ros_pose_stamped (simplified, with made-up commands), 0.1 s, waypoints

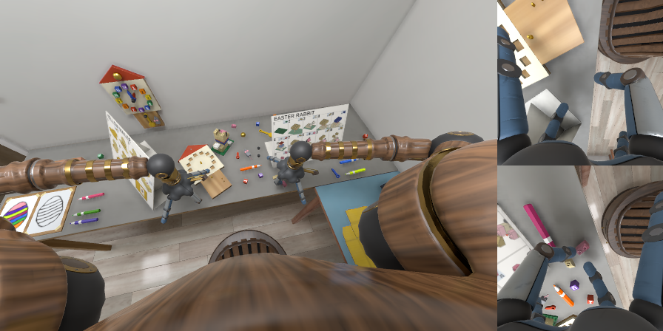R 428 -264 55, 5 2 -100, -38 92 0, 28, tips 0 -24 179, 146 0 157, 0 23 179, -146 0 158. L 413 220 103, 0 0 -100, -68 -73 0, 80, tips 0 49 179, 143 0 160, 0 -50 179, -146 0 158. Base. Camera 101 -12 858, 48 -9 -87, -18 -98 0
right_pose: {position: {x: 0.4281, y: -0.2640, z: 0.0549}, orientation: {x: -0.196, y: 0.980, z: 0.005, w: 0.025}}
right_gripper: {position: 0.0279}
right_thumb: {thumb_x: 0.0000, thumb_y: -0.0240, thumb_z: 0.1788}
right_index: {index_x: 0.1463, index_y: -0.0001, index_z: 0.1574}
right_middle: {middle_x: -0.0002, middle_y: 0.0235, middle_z: 0.1787}
right_ring: {ring_x: -0.1458, ring_y: -0.0001, ring_z: 0.1576}
left_pose: {position: {x: 0.4134, y: 0.2201, z: 0.1030}, orientation: {x: 0.930, y: -0.368, z: 0.002, w: 0.001}}
left_gripper: {position: 0.0796}
left_thumb: {thumb_x: 0.0000, thumb_y: 0.0495, thumb_z: 0.1789}
left_index: {index_x: 0.1434, index_y: 0.0001, index_z: 0.1599}
left_middle: {middle_x: 0.0003, middle_y: -0.0497, middle_z: 0.1792}
left_ring: {ring_x: -0.1460, ring_y: 0.0001, ring_z: 0.1576}
base: {forward: 0.0000, left: 0.0000, turn_left: 0.000}

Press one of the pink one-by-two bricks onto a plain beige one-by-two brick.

right_pose: {position: {x: 0.4256, y: -0.2665, z: 0.0503}, orientation: {x: -0.202, y: 0.979, z: 0.005, w: 0.024}}
right_gripper: {position: 0.0282}
right_thumb: {thumb_x: 0.0000, thumb_y: -0.0240, thumb_z: 0.1787}
right_index: {index_x: 0.1455, index_y: -0.0001, index_z: 0.1575}
right_middle: {middle_x: -0.0002, middle_y: 0.0238, middle_z: 0.1789}
right_ring: {ring_x: -0.1460, ring_y: -0.0001, ring_z: 0.1573}
left_pose: {position: {x: 0.4135, y: 0.2208, z: 0.1027}, orientation: {x: 0.930, y: -0.368, z: 0.002, w: 0.001}}
left_gripper: {position: 0.0790}
left_thumb: {thumb_x: 0.0000, thumb_y: 0.0485, thumb_z: 0.1784}
left_index: {index_x: 0.1471, index_y: 0.0001, index_z: 0.1563}
left_middle: {middle_x: 0.0003, middle_y: -0.0494, middle_z: 0.1783}
base: {forward: 0.0002, left: -0.0003, turn_left: 0.000}
